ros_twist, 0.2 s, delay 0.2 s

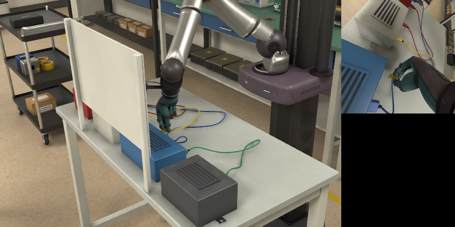R 535 -34 54, 8 33 -94, -18 -93 -34, 6, tips 14 35 124, 25 56 126, 7 56 125, -10 43 55, -22 42 51. Base. Camera 1279 1185 825, -48 -76 -45, -83 55 -5

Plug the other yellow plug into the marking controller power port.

twist: {linear: {x: 0.002, y: 0.001, z: -0.001}, angular: {x: 0.01, y: 0.04, z: 0.02}}
gripper: {position: 0.000}
thumb: {thumb_x: 0.000, thumb_y: 0.000, thumb_z: 0.000}
index: {index_x: 0.000, index_y: 0.000, index_z: 0.000}
middle: {middle_x: 0.000, middle_y: 0.000, middle_z: 0.000}
ring: {ring_x: 0.000, ring_y: 0.000, ring_z: 0.000}
little: {little_x: 0.000, little_y: 0.000, little_z: 0.000}
cmd_vel: {linear: {x: 0.000, y: 0.000}, angular: {z: 0.00}}
